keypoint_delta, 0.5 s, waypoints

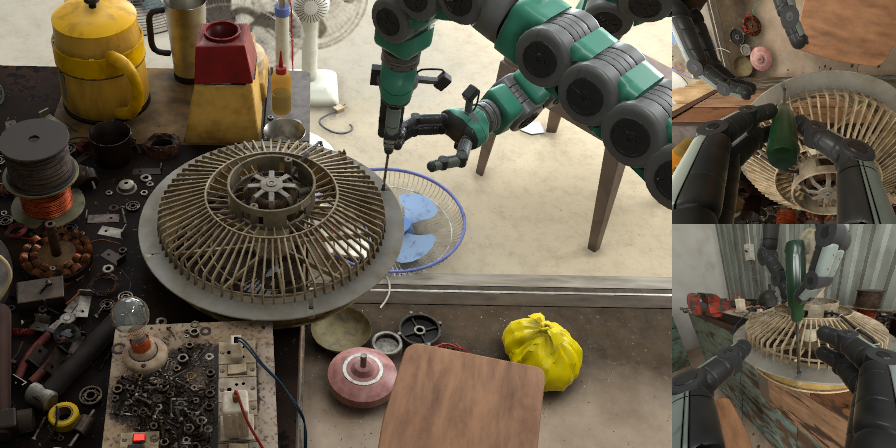R 166 1027 1309, -77 -1 -64, -64 -4 77, 66, tips 0 -42 145, 12 40 146, -12 41 147. L 114 975 1287, -4 100 6, -8 6 -99, 12, tips 0 17 145, 12 -14 146, -12 -10 146. Camera 1163, 2 67 74, 100 -3 0

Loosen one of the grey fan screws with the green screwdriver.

R500501500503498496497498503t500500500i500500500m500500500 L499500498502500512501501488t500482493i500515494m500513494
